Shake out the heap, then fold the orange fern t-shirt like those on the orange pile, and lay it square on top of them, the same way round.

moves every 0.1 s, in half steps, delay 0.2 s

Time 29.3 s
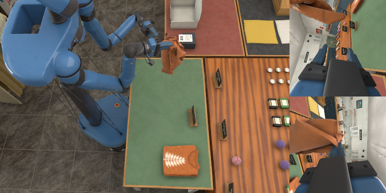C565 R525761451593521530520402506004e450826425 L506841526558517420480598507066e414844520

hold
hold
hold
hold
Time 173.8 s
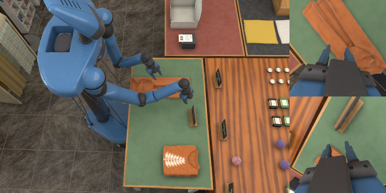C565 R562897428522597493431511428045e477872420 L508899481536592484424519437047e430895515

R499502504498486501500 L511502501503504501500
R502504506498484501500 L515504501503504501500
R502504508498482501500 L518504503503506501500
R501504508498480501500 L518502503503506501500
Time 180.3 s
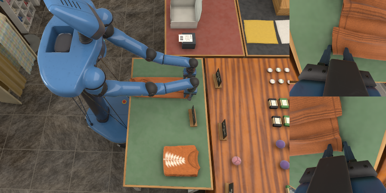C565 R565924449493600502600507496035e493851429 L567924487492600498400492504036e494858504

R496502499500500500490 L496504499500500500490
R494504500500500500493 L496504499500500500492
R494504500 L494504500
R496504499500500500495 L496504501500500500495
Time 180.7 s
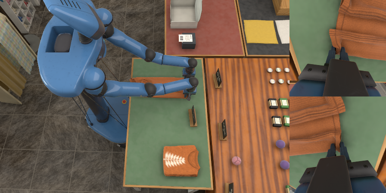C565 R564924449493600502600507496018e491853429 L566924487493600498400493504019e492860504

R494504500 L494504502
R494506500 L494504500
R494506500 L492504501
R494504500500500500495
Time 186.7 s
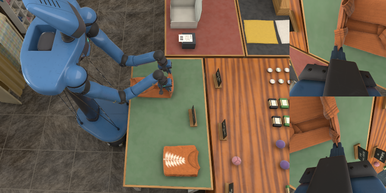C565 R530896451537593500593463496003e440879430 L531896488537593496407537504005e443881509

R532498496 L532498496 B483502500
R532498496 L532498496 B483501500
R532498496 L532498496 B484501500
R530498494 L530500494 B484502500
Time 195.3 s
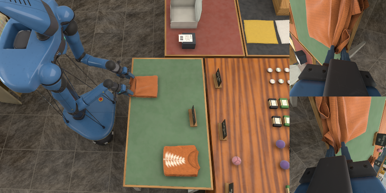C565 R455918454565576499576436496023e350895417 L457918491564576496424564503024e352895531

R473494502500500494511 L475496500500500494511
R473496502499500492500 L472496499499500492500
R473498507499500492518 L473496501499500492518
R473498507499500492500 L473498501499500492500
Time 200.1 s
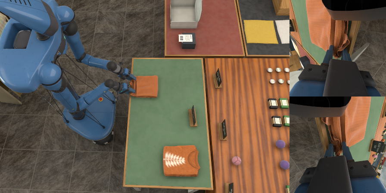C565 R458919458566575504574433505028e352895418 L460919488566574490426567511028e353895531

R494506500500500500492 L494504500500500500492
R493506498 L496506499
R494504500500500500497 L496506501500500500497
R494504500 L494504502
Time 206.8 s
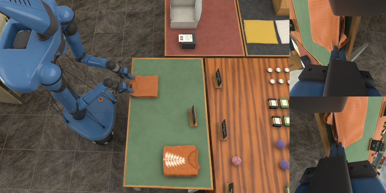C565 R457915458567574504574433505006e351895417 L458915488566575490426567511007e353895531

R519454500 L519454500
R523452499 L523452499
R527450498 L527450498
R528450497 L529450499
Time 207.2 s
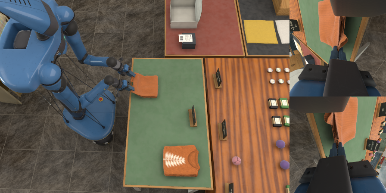C565 R461905458567574504574433505006e358895421 L462905488566575490426567511007e359895528

R531450498 L531450498
R534452500 L534452500
R535454499 L535454499
R535456497 L535458499
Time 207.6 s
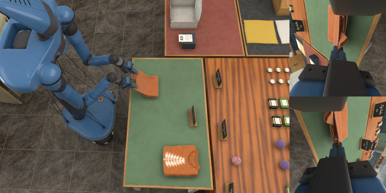C565 R467894458567574504574433505006e368894426 L468894488566575490426567511007e369894522

R537460496 L535460499
R537464498 L537462498
R537466498 L539466498
R537468498 L537470498
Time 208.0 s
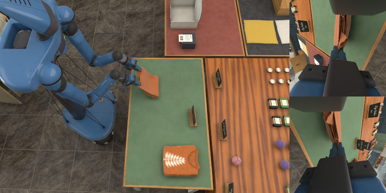C565 R475885457567574504574433505006e379891430 L476885488566575490426566511007e381892518

R537472498 L537472498
R537474498 L535476499
R534478500 L534478500
R529482499 L529482499
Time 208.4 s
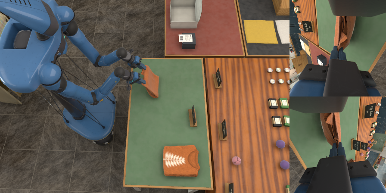C565 R484878457567575504574433505006e389887433 L485878487566575490426566511007e392888514

R525486498 L525484498
R514492498 L515492499
R504496499 L504496501
R498498501
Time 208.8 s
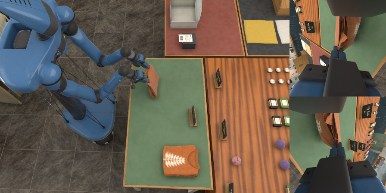C565 R491874457567575504574433505006e396884434 L492874487566575490426566511007e399885513

hold
hold
hold
hold
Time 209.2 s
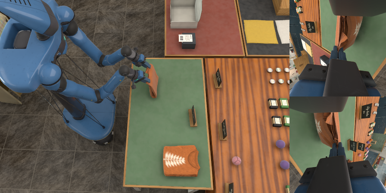C565 R491873457567574504574433505006e397884434 L492873487566575490426567511007e399885513

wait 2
R489482499 L488482502499500498500
R477466501499500498500 L477466501
R466466500501500496500 L466468500501500497500
R458476499 L458476499
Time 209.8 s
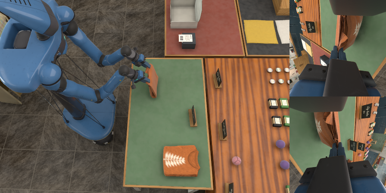C565 R490872457567574504574433504006e397884434 L492872487566574490427567511007e399885513

R448486496 L448484496499500498500
R444492491 L442492492
R441496486 L441496486
R440496484 L439496482
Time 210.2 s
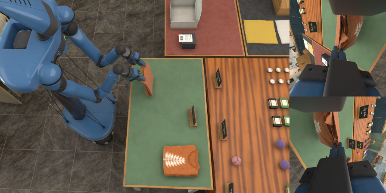C565 R481866456568573504573432504006e394885435 L482867487567573490428568511007e396886512

R444498483 L444498485
R453500486 L453500486
R472500492 L474500492
L493500498
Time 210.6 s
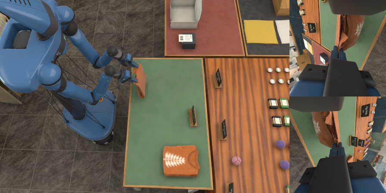C565 R468866453568573505573432504006e386889433 L469866483568573490428568511007e389889511

hold
hold
hold
hold
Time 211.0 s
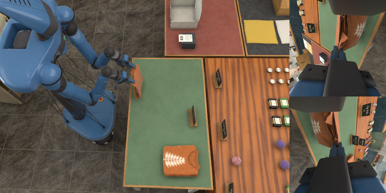C565 R465866452568573504573432504006e384889432 L466866482568573490428568511007e387889511

hold
B501496500
B503489500
B504481500
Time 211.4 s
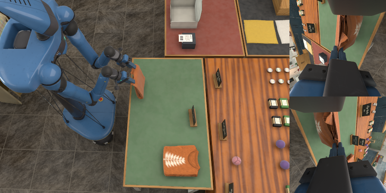C565 R465866452568573504573432504006e384889432 L466866482567573490428568511007e388889511

B506475500
B508468500
B510462500
B511456500
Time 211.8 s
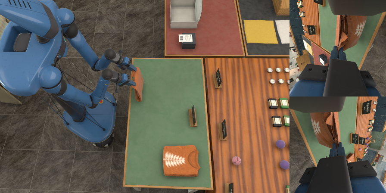C565 R466866445568573504573432504006e386889424 L467866475567573490428568511007e389889503

B512451500
B513446500
B514442500
B515439500
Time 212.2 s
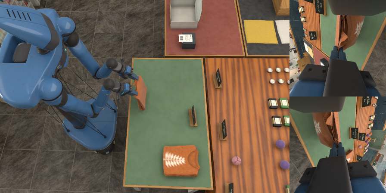C565 R470866425568573504573432504006e390889405 L472866456567573490428568511007e393889484

B516436500
B517434500
B517433500
B517433500
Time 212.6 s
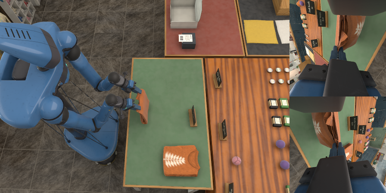C565 R476866398568573504573432504006e395889377 L477866428567573490428568511007e399889456

B516433500
B516434499
B516436499
B515438500
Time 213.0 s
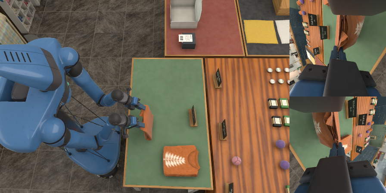C565 R482866367568573504573432504006e401889347 L483866397567573490428568511007e405889426

B514441500
B514446500
B513451500
B511456500
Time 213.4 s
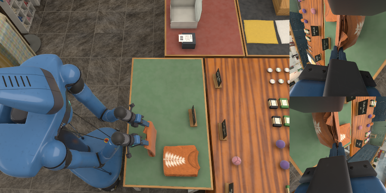C565 R488866338568573504573432504006e407889319 L489866369567573490428568511007e411889398

B509461500
B508467500
B506474500
B505481500
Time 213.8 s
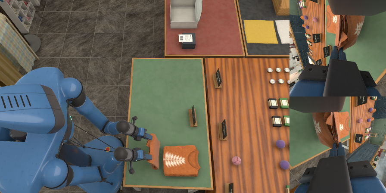C565 R492866318568573504573432504006e411889298 L493866348567573490428568511007e415889377

B503488500
hold
hold
hold
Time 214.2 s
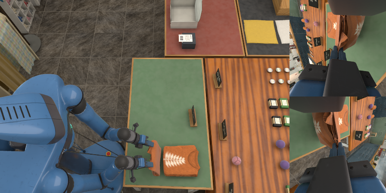C565 R494866309568573505573432504006e413889289 L495866339567573490428568511007e417889368

hold
hold
hold
hold
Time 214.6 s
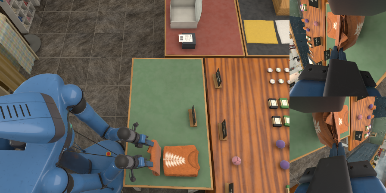C565 R494866310568573504573432504006e413889289 L495866340567573490428568511007e417889368

hold
hold
hold
hold
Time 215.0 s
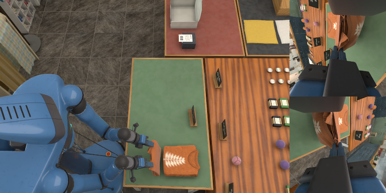C565 R494866309568573504573432504006e413889289 L495866339567573490428568511007e417889368

hold
hold
hold
hold
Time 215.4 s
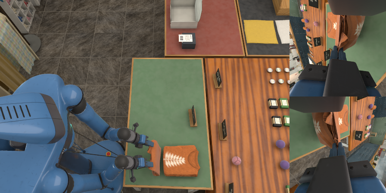C565 R494866309568573504573432504006e413889289 L495866339567573490428568511007e417889368

hold
hold
hold
hold
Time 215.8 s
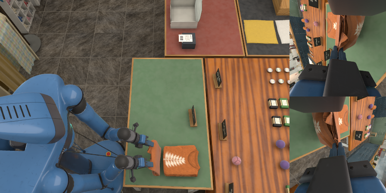C565 R494866309568573504573432504006e413889289 L495866339567573490428568511007e417889368

hold
hold
hold
hold
hold
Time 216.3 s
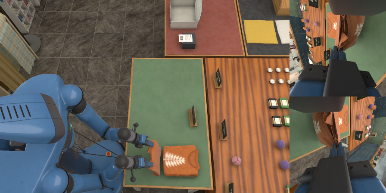C565 R494866309568573504573432504006e413889289 L495866339567573490428568511007e417889368

hold
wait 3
R497508505501500502500 L497508505501500502500
R494518508499500504500 L494516508501500504500
R495520510 L493520511501498504500
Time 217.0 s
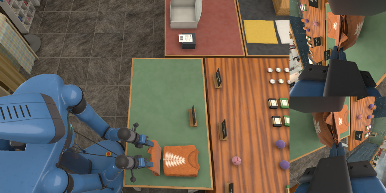C565 R494866309568573504573432504006e413889289 L495866339567573490428568511007e417889368

R495518510499500503500 L496518512501498504500
R496510506 L496510508
R499502503
hold
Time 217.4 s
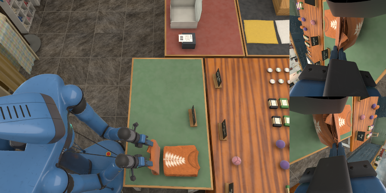C565 R493870311566575504575434505006e411890289 L494870341565575491426566511007e414890370

hold
hold
hold
hold
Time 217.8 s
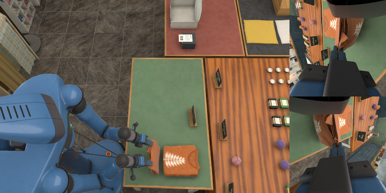C565 R493871311566575504575434505006e410890289 L494870342565575491425566511007e414890370

hold
B502500500
B504500500
B505500500
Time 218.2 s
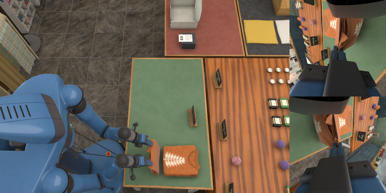C565 R493870312566575504575434505006e410890289 L494870342565575491425566511007e414890370

B506500500
B507500500
B509500500
B510500500
